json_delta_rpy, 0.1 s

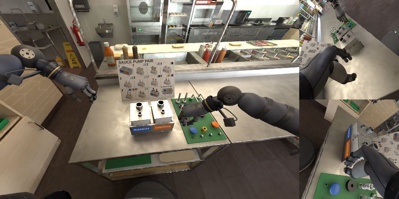R 414 -165 119, 0 0 -100, 13 99 0, 5, tips 15 35 125, 23 54 125, 6 56 126, -10 41 61, -21 40 55. L 441 322 231, -1 0 -100, -10 100 0, 44, tips 15 -17 124, 23 -76 126, 6 -77 125, -10 -40 66, -21 -39 59. Base. Camera 132 5 561, 71 4 -71, 6 -100 0

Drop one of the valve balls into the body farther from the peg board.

{"right": {"position": {"x": 6.3, "y": 19.1, "z": 13.0}, "rotation": {"roll": 0.1, "pitch": 0.0, "yaw": -0.9}, "grip": 0.00, "ring": {"ring_x": 0.1, "ring_y": 0.8, "ring_z": -0.9}}}
